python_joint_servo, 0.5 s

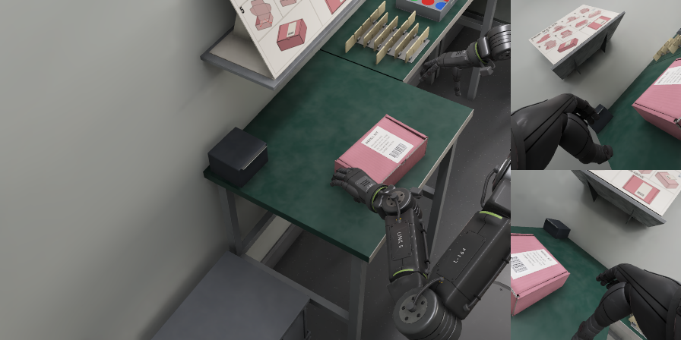R joints -2 60 -14 138 34 -60 46, 424 -216 957, 15 20 -97, 97 14 18, 81, tips 12 -11 103, 18 89 104, 3 90 105, -11 90 102, -23 87 86. L joints 7 70 -41 137 -11 -43 74, 442 201 945, 48 -14 -87, -83 24 -50, 44, tips 13 -11 104, 17 -67 105, 3 -68 105, -10 -68 102, -23 -70 92. Torso joints 760. Base. Camera -74 1103 2234, 43 -49 -76, -80 -60 -8
right.servo_j([-0.031, 1.054, -0.239, 2.414, 0.595, -1.052, 0.809])
right.gripper.move(0.081)
right.move_thumb(0.012, -0.011, 0.103)
right.move_index(0.018, 0.089, 0.104)
right.move_middle(0.003, 0.090, 0.105)
right.move_ring(-0.011, 0.090, 0.102)
right.move_little(-0.023, 0.087, 0.086)
left.servo_j([0.114, 1.223, -0.714, 2.389, -0.199, -0.748, 1.293])
left.gripper.move(0.044)
left.move_thumb(0.013, -0.011, 0.104)
left.move_index(0.017, -0.067, 0.105)
left.move_middle(0.003, -0.068, 0.105)
left.move_ring(-0.010, -0.068, 0.102)
left.move_little(-0.023, -0.070, 0.092)
torso.move(0.760)
base.move(0.000, 0.000, 0.000)

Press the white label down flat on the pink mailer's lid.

finish()
